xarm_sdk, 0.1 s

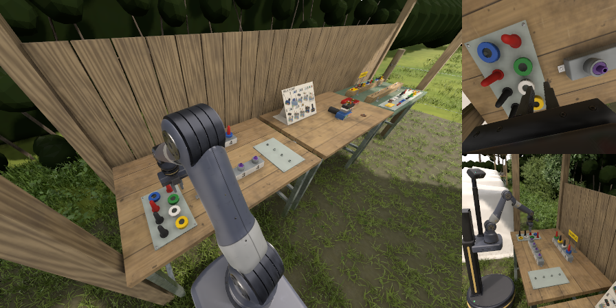R 507 79 975, -1 0 -100, 0 -100 0, 22. Base. Camera 11 108 1579, 62 -41 -67, -55 -84 0
arm.set_servo_cartesian([507.5, 79.5, 975.0, 179.9, 0.3, -0.2])
arm.set_gripper_position(167)
base.move(0.0, 0.0, 0.0)

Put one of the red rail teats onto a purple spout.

arm.set_servo_cartesian([509.0, 79.5, 975.4, 179.9, 0.3, 0.3])
arm.set_gripper_position(245)
